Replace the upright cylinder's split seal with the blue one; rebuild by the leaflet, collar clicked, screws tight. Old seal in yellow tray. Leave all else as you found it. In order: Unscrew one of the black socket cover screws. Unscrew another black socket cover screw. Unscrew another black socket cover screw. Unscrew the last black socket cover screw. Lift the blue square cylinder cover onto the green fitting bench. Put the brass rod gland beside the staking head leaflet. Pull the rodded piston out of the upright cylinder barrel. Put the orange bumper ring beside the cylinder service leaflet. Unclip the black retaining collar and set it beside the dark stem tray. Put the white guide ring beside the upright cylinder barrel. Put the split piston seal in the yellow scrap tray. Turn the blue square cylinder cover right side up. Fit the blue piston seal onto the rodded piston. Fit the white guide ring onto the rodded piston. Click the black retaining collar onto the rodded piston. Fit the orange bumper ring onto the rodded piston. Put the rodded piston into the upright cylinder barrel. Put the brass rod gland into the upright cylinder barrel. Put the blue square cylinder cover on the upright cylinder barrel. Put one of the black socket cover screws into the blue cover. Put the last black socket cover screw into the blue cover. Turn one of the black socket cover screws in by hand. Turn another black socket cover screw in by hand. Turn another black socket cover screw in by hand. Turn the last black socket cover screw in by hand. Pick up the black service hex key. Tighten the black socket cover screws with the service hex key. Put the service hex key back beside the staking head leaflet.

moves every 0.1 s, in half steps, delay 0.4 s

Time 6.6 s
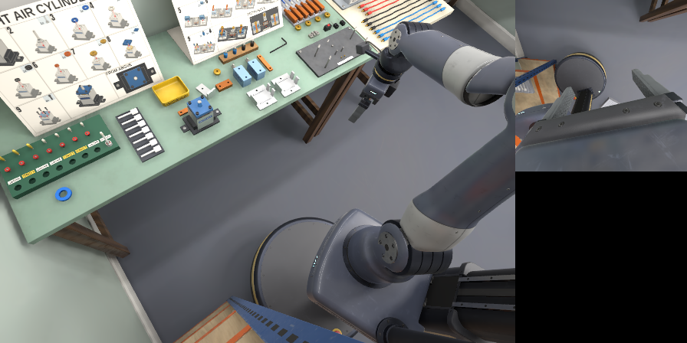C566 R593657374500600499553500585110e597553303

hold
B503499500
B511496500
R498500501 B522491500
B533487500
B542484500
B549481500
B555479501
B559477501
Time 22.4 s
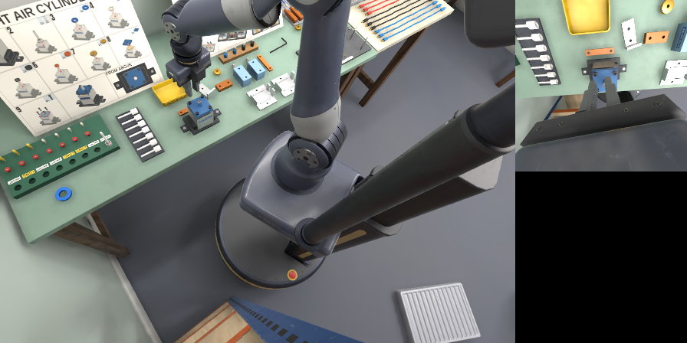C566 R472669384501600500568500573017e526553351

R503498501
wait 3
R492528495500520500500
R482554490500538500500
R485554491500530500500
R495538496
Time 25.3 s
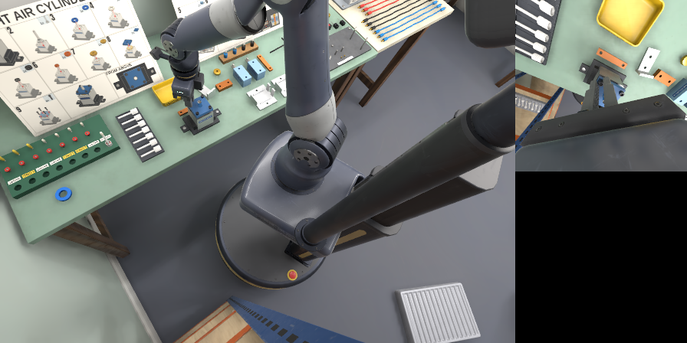C566 R470680383500600499516501599012e518557354

R492498510
R510500512
R532500505
R538500497
R523500488
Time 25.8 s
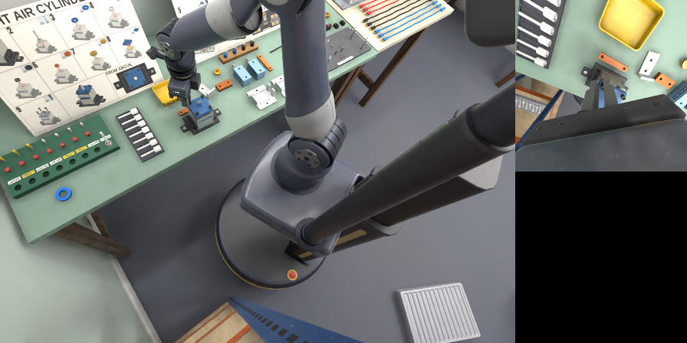C566 R467680383500600500517500599012e516558355

R495500489
R472498497
R468498506
R483500514
R508500512
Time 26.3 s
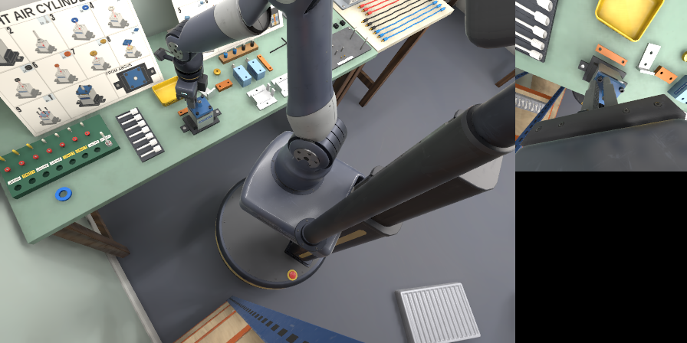C566 R472680382499600500517500598013e519556354

R531498504
R537498495
R521498489
R495500489
R472500497
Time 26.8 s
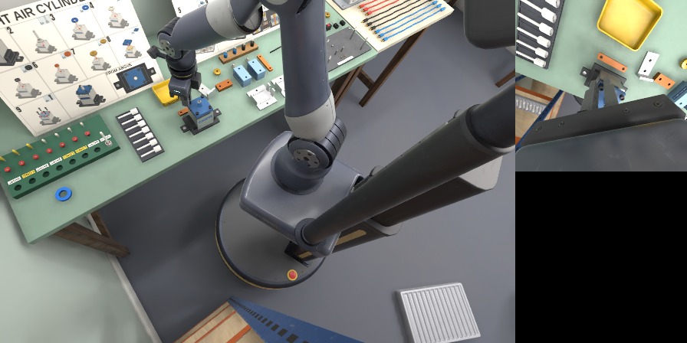C566 R470680383499600499517501598013e518557355

R467500505
R483500514
R506500513
R532500505
R537498495
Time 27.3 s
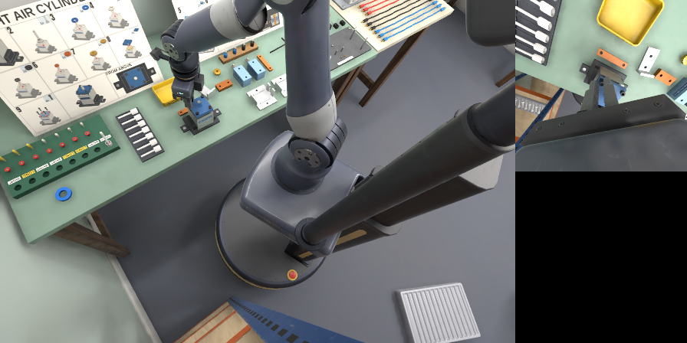C566 R468680383500600500518500598012e517557354

R521498489
R495498489
R472500497
R466500506
R483500514
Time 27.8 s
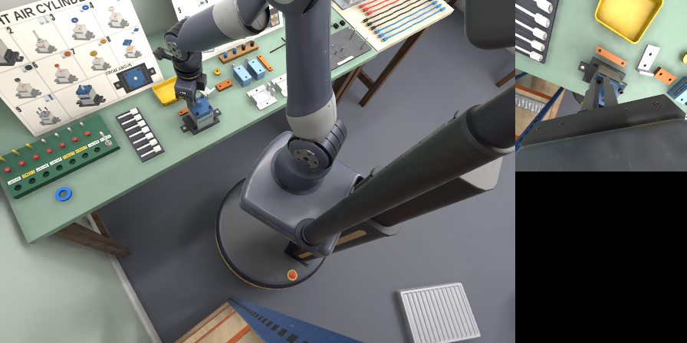C566 R472680382499600500517500598012e519556354

R509498513
R534498504
R537500495
R521500489
R495498489
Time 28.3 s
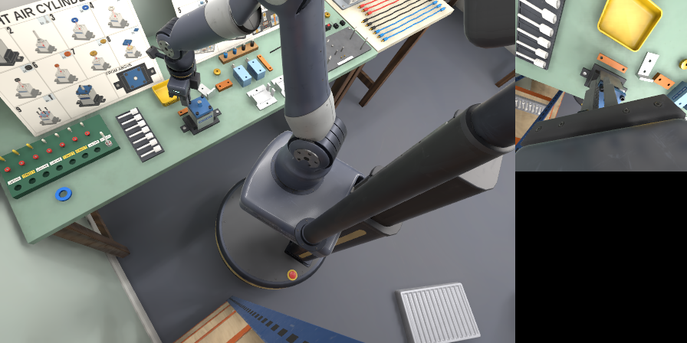C566 R468680383499600500517500598013e517557355

R472498497
R466500506
R480500513
R509500513
R534498504
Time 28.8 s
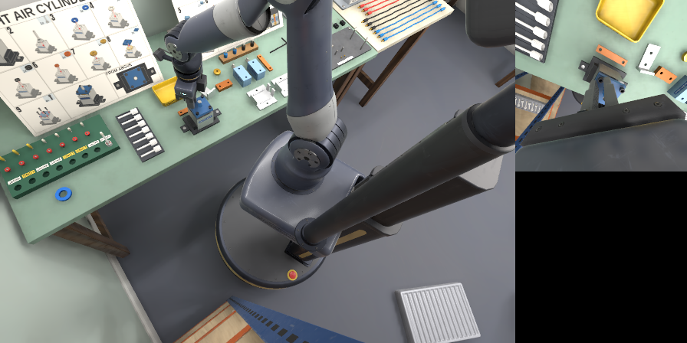C566 R470680382500600500518500598013e518557354

R538498497
R521498489
R495500489
R472500497
R466500506
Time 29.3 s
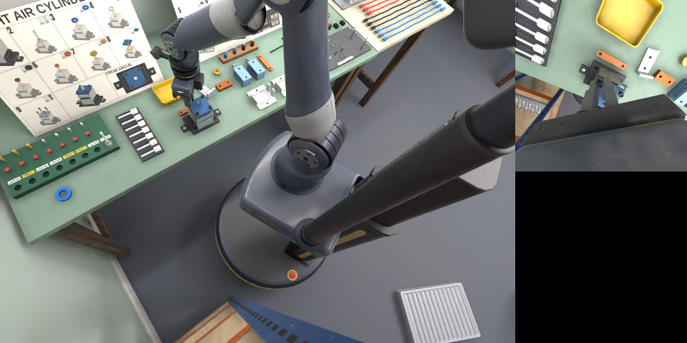C566 R471680383499600500517501598012e519556354

R483500514
R509500513
R534498504
R537498495
R521498489
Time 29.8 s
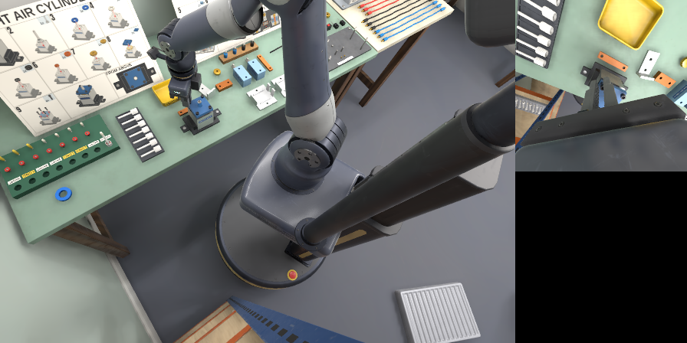C566 R467680383500600500517500598012e516558355

R495500489
R469500496
R468500506
R485500514
R509498513
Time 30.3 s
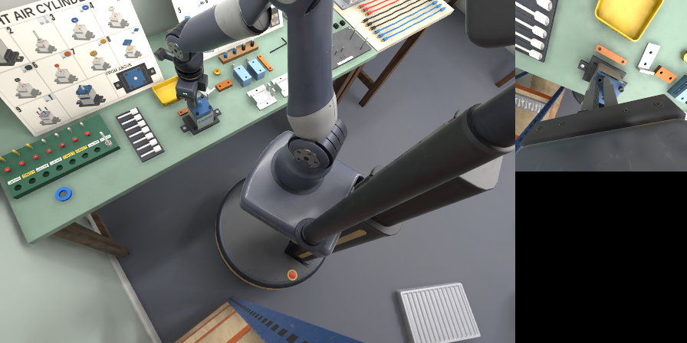C566 R471680382499600500517500598013e519556354

R531498504
R536498496
R520498487
R495500489
R470500498
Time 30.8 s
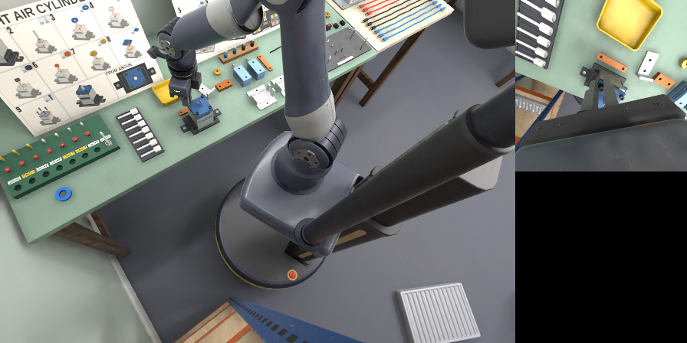C566 R470680383500600499517501598013e518557355

R468500506
R484500513
R509498513
R532498505
R535498499
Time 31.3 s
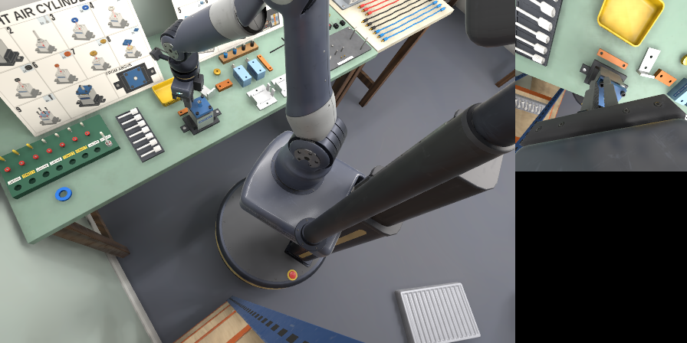C566 R468680383500600500517500598012e517557354

R518496495
R502488496
R501476497502504499500
R505462492500518500505
R509448485500538500500
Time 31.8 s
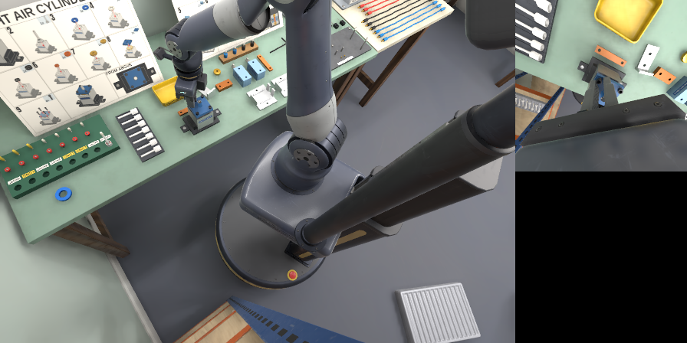C566 R472679382499600500517501598012e519556354

R514452477500558500500
R516476473500572500500
R513512472498572501500
R511544476498564501500
R509546485499546498500
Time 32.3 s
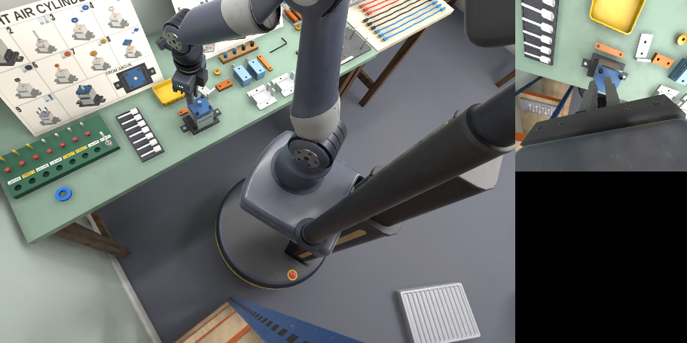C566 R473669379500600501543500590017e527552348

R505524492499522498500
hold
hold
hold
R502512499501502502500
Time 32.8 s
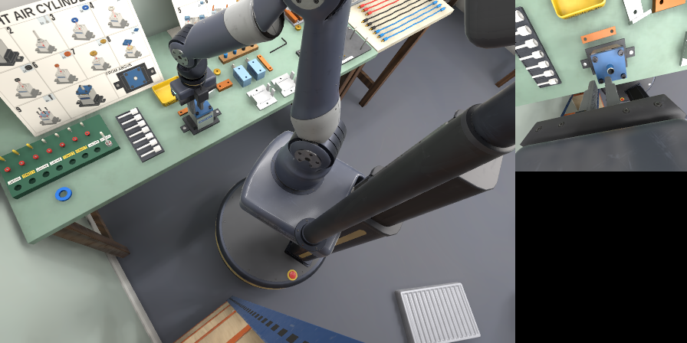C566 R476676374500600500580500560017e525553348

R503524498501506502500
R503518498
hold
R501500502
hold
hold
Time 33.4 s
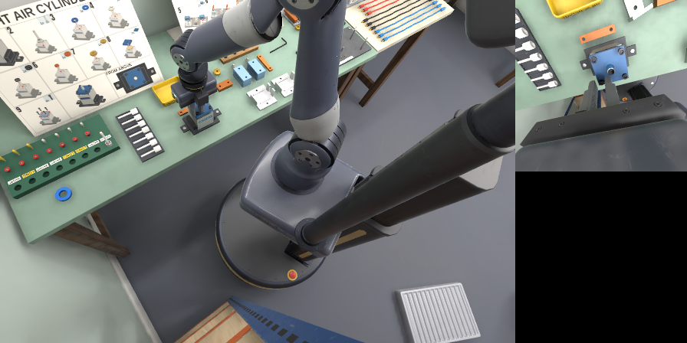C566 R476679374500600501582500557017e523554349

hold
R502498499500500500483
hold
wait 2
R500500500500476500500
R500500500499434498500
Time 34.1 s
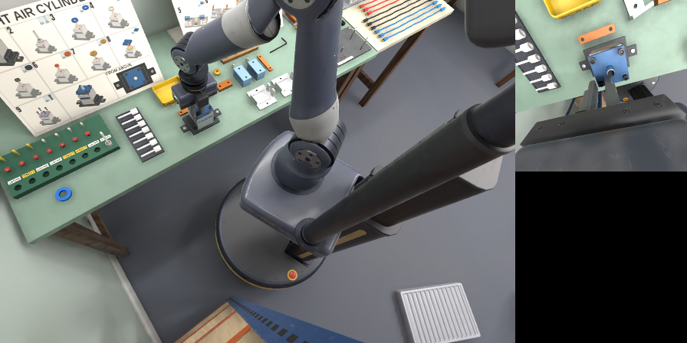C566 R476680374500600501582500557009e523554349

R501500502499406498500
R501500502500396500500
R501500502500418500510
R501500502500462500504
hold
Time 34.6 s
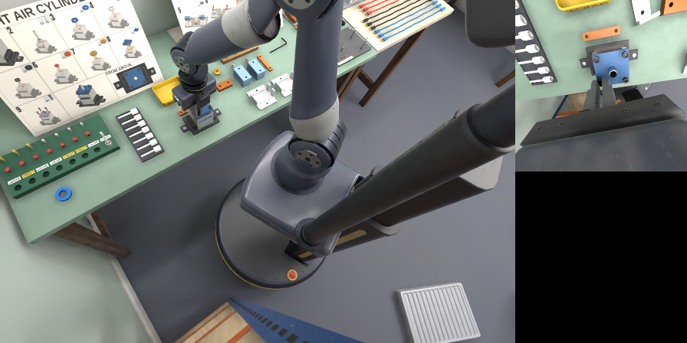C566 R476679374500600500560500580008e522554349

hold
hold
hold
R496500498
R486500493500498500500
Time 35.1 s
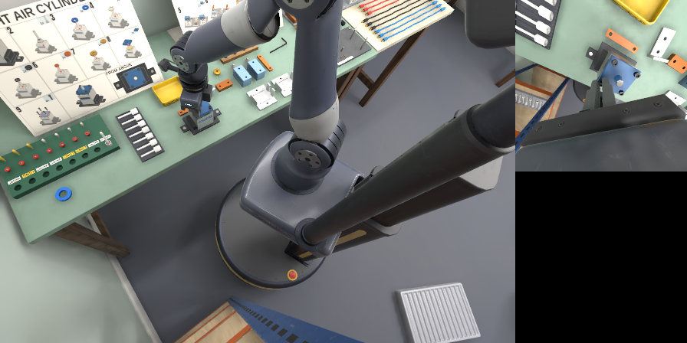C566 R476679374500600500517500599008e522554350

R484500498
R492500510
R510498512
R532498505
R537498495
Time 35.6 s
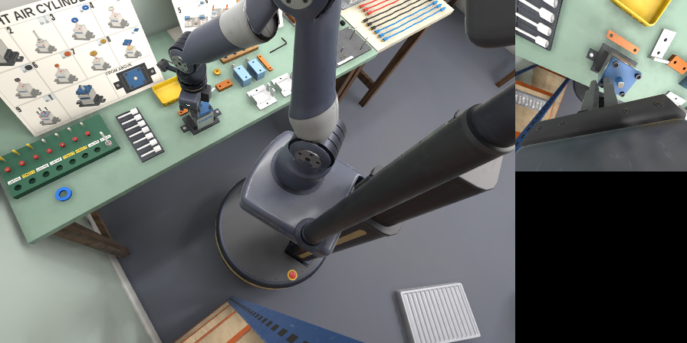C566 R474680374500600500516500599013e521555350

R521498489
R495500489
R471500495
R467500505
R480500513
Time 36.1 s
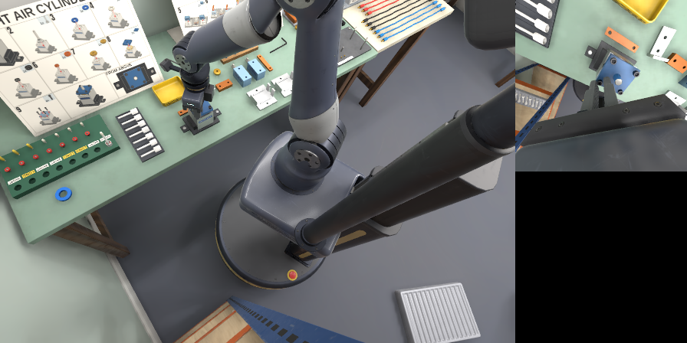C566 R478680373500600499516501599012e524553349

R506500513
R531498504
R537498495
R523498488
R497500488
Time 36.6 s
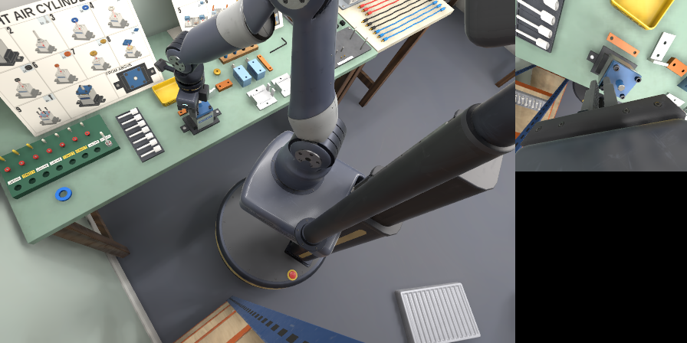C566 R474680374501600500516500599013e521555350

R469500496
R466500506
R483500514
R508500512
R531498504
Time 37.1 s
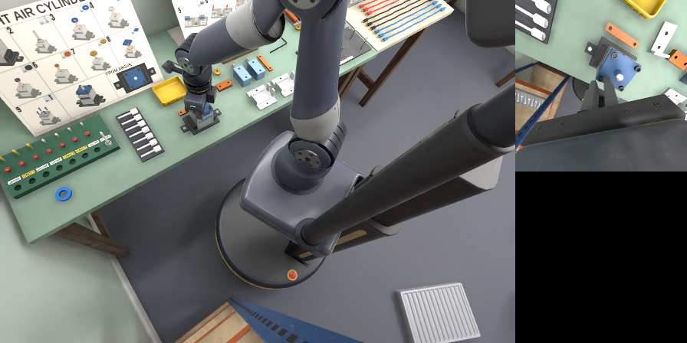C566 R477680373500600500517500599013e522554349

R536498496
R521498489
R495500489
R471500495
R466500506
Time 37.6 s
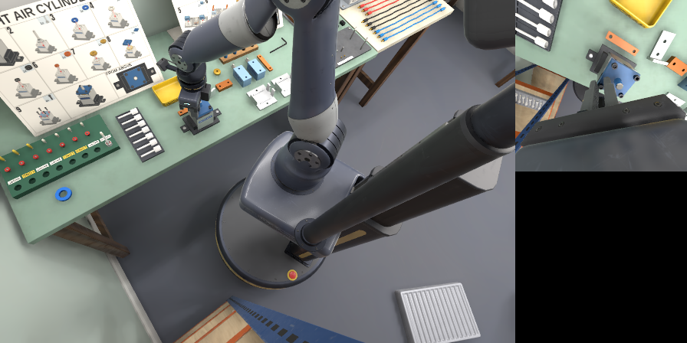C566 R477680374500600499517501599013e523554349

R482500512
R508500512
R532498505
R537498495
R523498488
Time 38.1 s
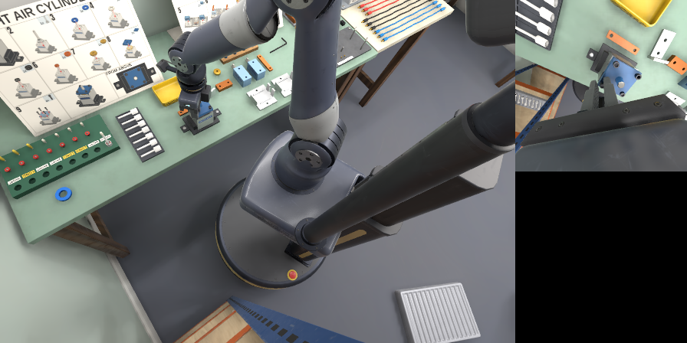C566 R474680374501600500516500599012e521555350

R495500489
R469500496
R466500506
R483500514
R509500513
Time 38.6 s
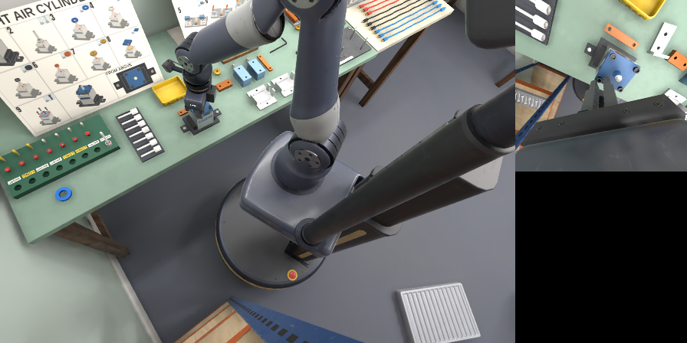C566 R479680373500600500516500599013e524554349

R533498503
R537498495
R523498488
R495500489
R471500495
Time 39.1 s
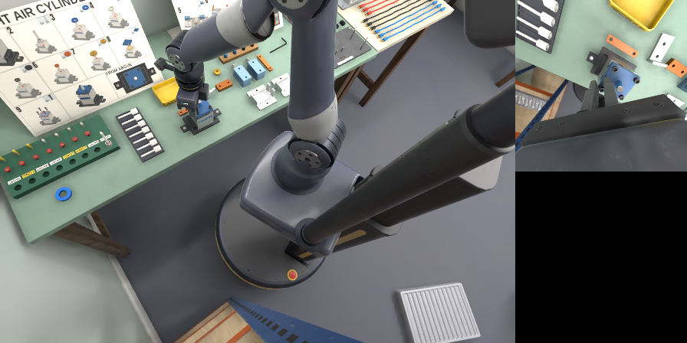C566 R475680374500600499517501599013e522554350

R466500506
R483500514
R506500513
R531500504
R537500495
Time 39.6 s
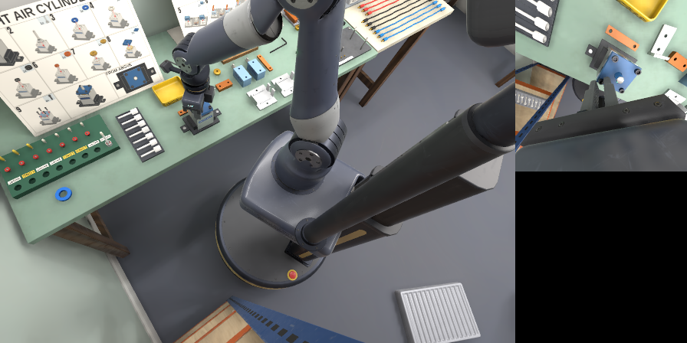C566 R475680373500600500517500599013e521554350

R521498489
R495498489
R469500496
R468500506
R484500513
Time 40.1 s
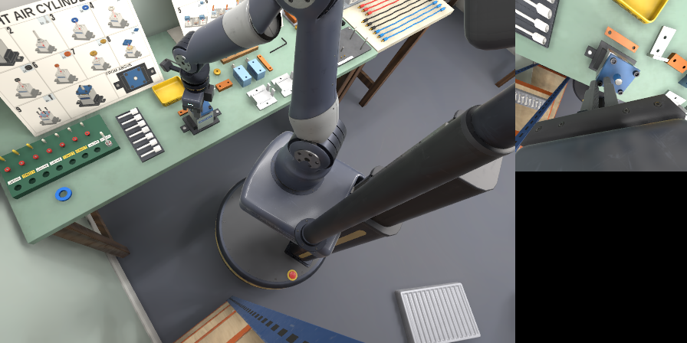C566 R479680373500600499516501599012e524553349

R510500512
R534500504
R536500496
R518500488
R492498488
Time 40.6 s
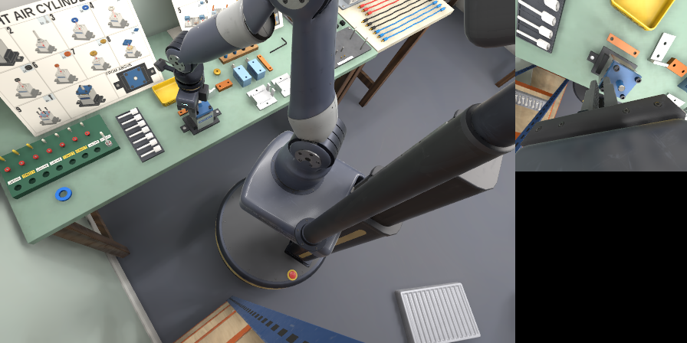C566 R474680375500600500516500599013e521555350

R469498496
R468500506
R485500514
R509498513
R533498503
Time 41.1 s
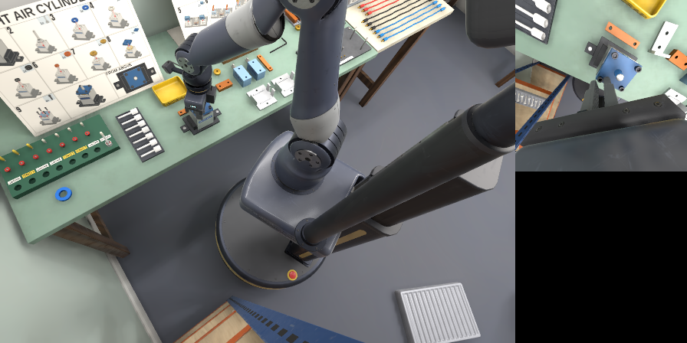C566 R477680373500600500516500599013e522554349

R535498499
R517496496
R502488496500502500500
R502478499500506500500
R508462505500518500505
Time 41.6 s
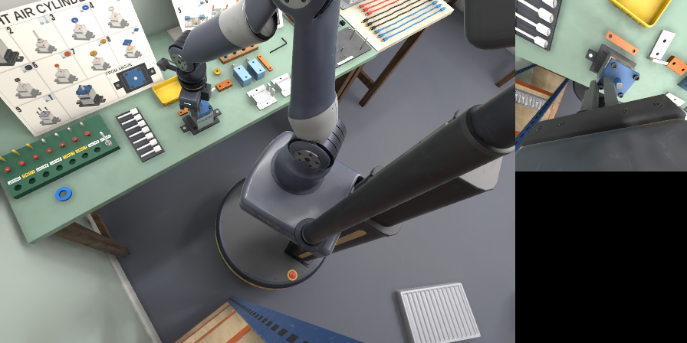C566 R478680374500600499516501599013e524554350

R515446512500538500500
R518452517500558500500
R521478522500572500500
R522512524499572498500
R521544522499566498500
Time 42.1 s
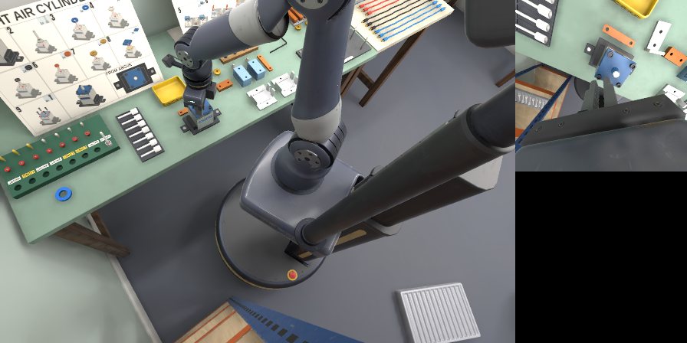C566 R479673374500600499526501596016e530551346

R514546515500546500500
R508524505500520500500
hold
hold
hold
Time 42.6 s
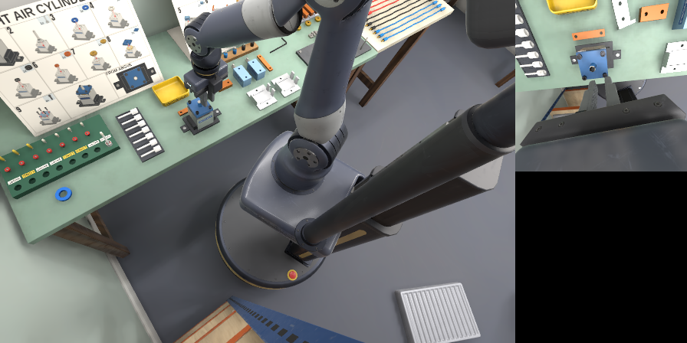C566 R485675379500600499577501564017e530552349

R501514502500504500500
R502524503500506500500
R501518502
hold
R502500499
